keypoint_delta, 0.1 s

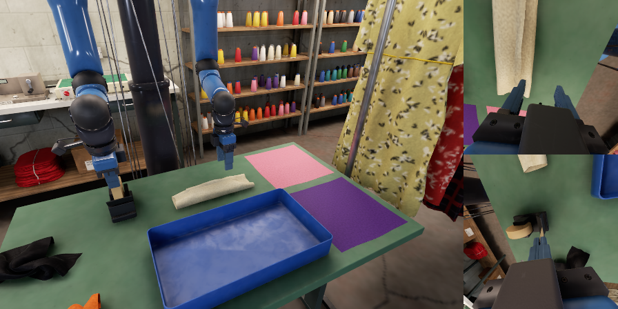R -322 398 564, -11 97 23, 40 26 -88, 2. L -30 482 805, 0 100 0, -42 0 91, 60. Base. Camera 548, 0 49 87, 100 1 0

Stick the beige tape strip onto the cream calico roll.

R497491506503502495507502486 L500500500 B500500500
